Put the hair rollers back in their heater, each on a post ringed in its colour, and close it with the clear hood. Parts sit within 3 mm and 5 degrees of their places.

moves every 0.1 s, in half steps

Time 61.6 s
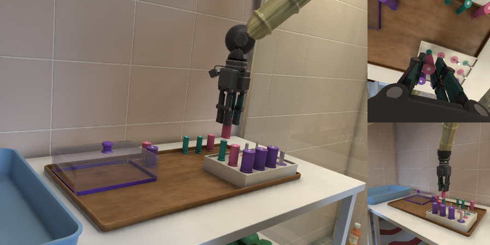C512 R543548506499600500577500563026e631410491

R550508549
R529520531
R511528513
R502524502
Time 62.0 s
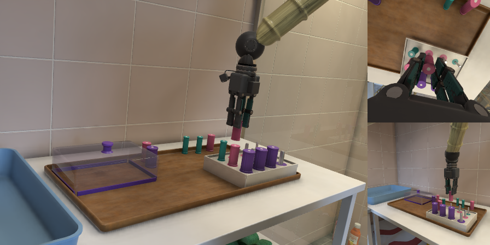C512 R551553514500600500577500564026e637413495

R500514498
R500504498
hold
hold
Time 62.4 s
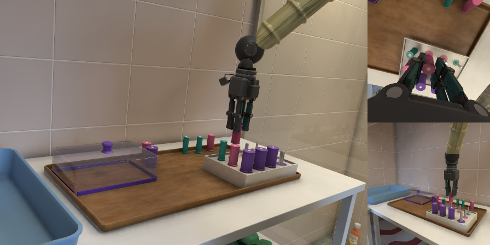C512 R551554514500600500577500563026e636414495

hold
R498500498
R500502498
R500506500
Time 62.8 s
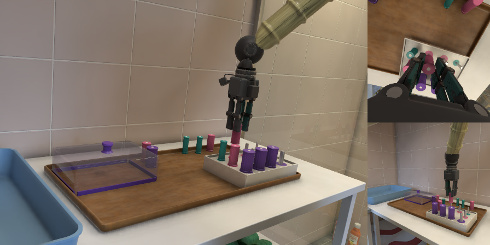C512 R551555514500600500577500563026e636414495

R500510500
R500510500
R502510500e488500497
R500508500e490498497
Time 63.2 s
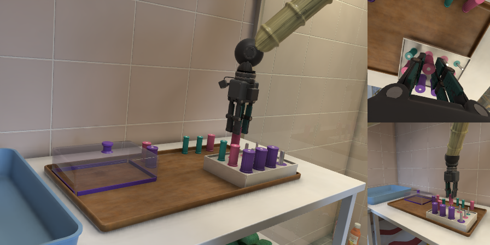C512 R551557514500600500577500563026e634414496

Re494500499
hold
hold
R500510498
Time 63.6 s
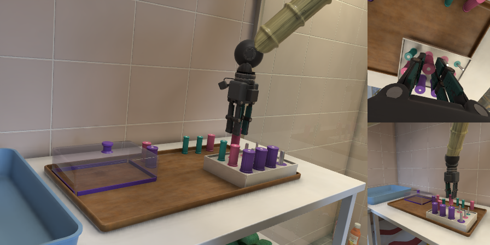C512 R551558514500600500577500563026e634415496

R500522498
R500530498
R500532500
R500528498
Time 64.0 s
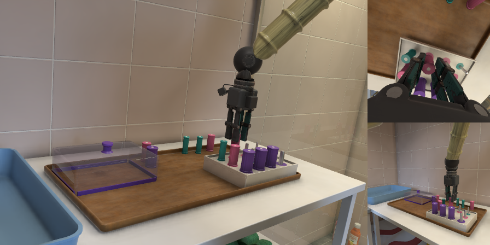C512 R551564514500600500577500564026e631417497

R500520498
R500512498
R500506500500500500510
R500502500500500500509
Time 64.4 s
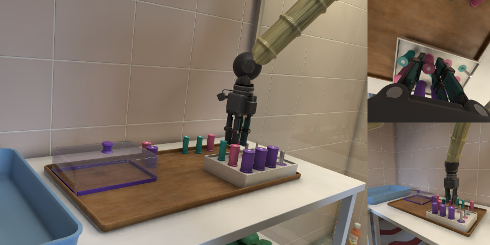C512 R551567514500600500577500563032e629419498

hold
hold
R498496498
R498480498e503486490
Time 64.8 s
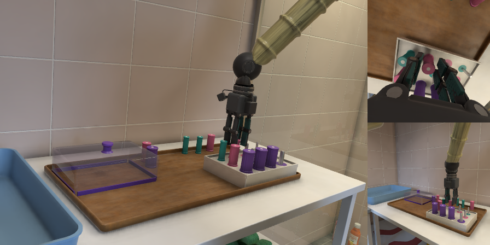C512 R551567514500600500577500563035e629419498

R500464498
R500458498
R494460497
R472474496
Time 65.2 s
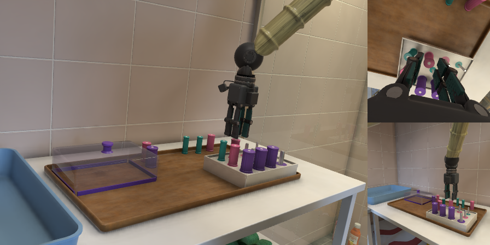C512 R551559513500600501577500564035e633415496

R447488491500500500507e459500490
R419498485
R401500479
R397500479e417520489
